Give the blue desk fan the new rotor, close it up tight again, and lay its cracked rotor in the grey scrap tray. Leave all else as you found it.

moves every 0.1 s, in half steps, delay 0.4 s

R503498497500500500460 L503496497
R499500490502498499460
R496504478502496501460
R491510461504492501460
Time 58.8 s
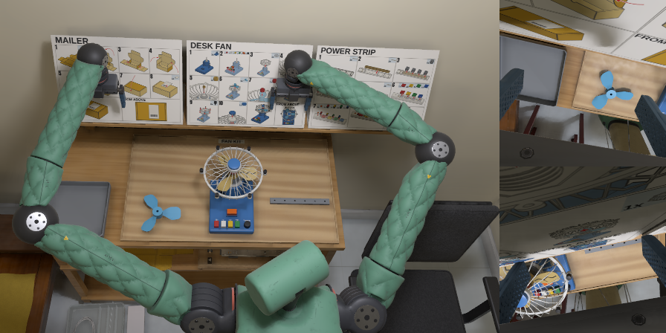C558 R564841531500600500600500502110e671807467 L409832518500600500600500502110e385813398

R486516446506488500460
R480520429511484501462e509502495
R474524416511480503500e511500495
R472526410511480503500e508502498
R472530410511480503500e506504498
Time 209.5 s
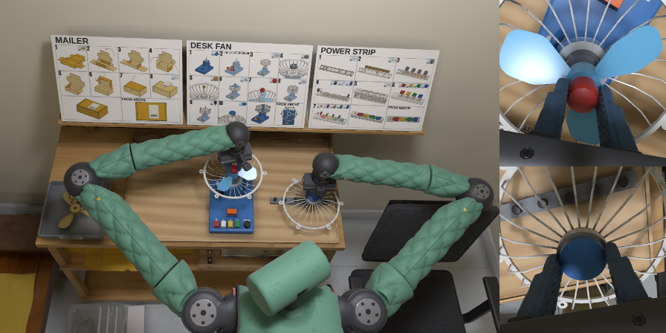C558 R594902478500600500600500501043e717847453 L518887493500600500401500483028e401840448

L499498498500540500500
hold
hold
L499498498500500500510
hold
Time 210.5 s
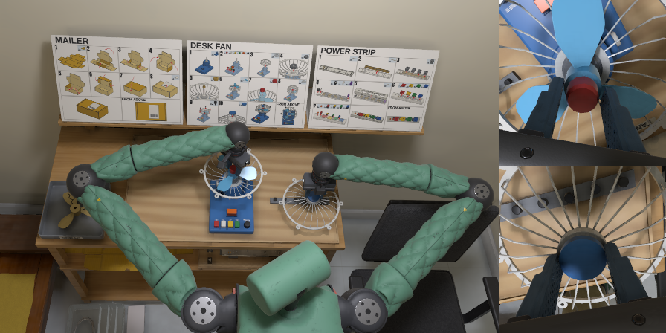C558 R594902478500600500600500501043e717847453 L518887493499600500429500571038e401847450

L499496498500400500500e503482497
L499498498500394500500
L499498498500394500500e503482497
L501498498500394500500
L501496498502394499500e505476496
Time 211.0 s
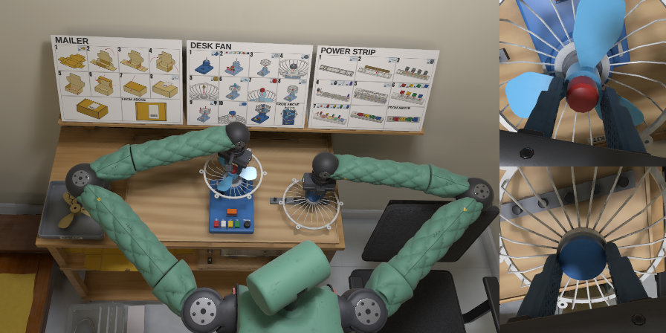C558 R594902478500600500600500501043e717847453 L518887493500600500407500537038e401844449

L499496498502396499500
L499496498500398500500e503480497
L499498498500396500500
L499496498500396500500e508480498
L499498498500396500500
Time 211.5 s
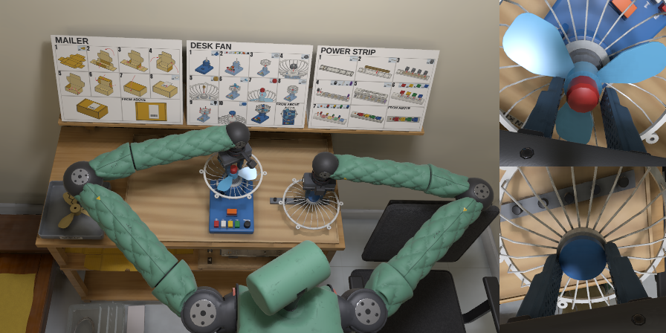C558 R594902478500600500600500501043e717847453 L518887493500600501417500444038e401838447

L499496498500396500500e507476496
L501496498500398500500
L501496496502396499500e509474495
L499498496502396499500
L499496498500394500500e509474495
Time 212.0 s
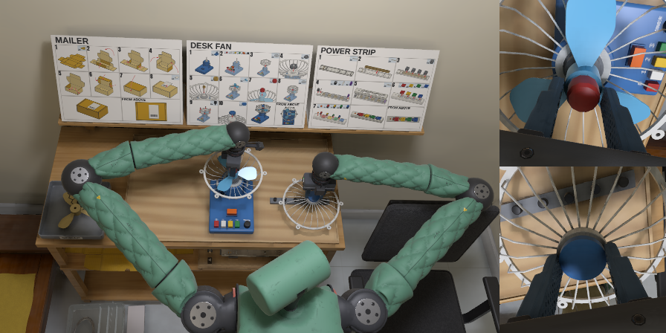C558 R594902478500600500600500501043e717847453 L518887494500600500491500400038e402832445

L500498500500396500500
L499498498500396500500e512474497
L501498496500394500500
L501496498500396500500e513472496
L499498498502394499500
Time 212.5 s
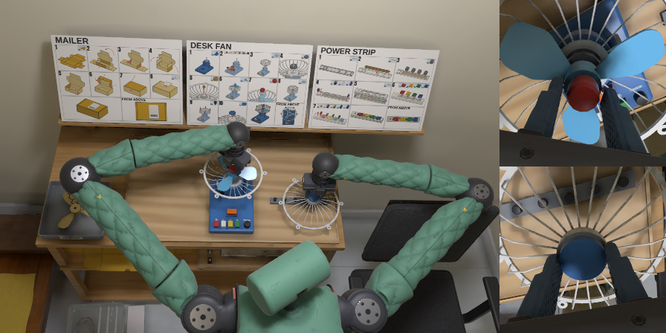C558 R594902478500600500600500501043e717847453 L518887493500600500577500436038e403824442

L499496498502396499500e512472492
L499496498500396500500
L499496498500396500500e517466493
L499498498502394499500
L501496498502394499500e521464492
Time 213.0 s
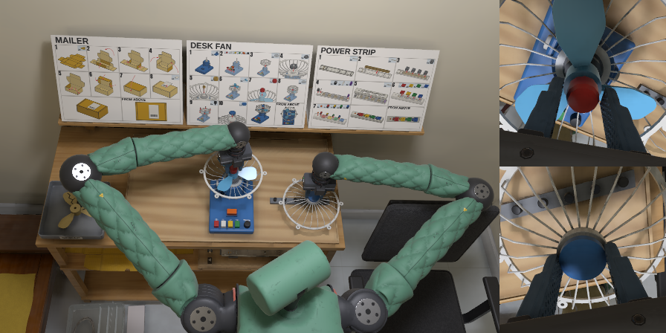C558 R594902478500600500600500501043e717847453 L518887493499600500596500528038e406816439

L499496498500404500500
L499496498500440500500
L499498498500478500500
hold
hold
